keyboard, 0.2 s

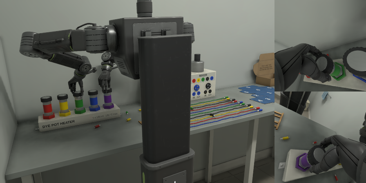R -201 351 1352, 0 100 0, -21 0 -98, 64, tips 13 1 105, 20 77 106, 5 78 105, -8 34 55, -18 33 50. L -364 346 1284, -1 100 0, 79 1 -61, 63, tips 13 -1 105, 20 -77 106, 6 -77 105, -8 -34 55, -18 -33 50. Base. Camera 528, -1 27 96, 100 4 0

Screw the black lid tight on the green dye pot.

R> s1 e4 x21 thumb 0 5 0 index 0 -6 0 middle 0 -7 0 L> e4 x21 thumb 0 -6 0 index 0 6 0 middle 0 6 0
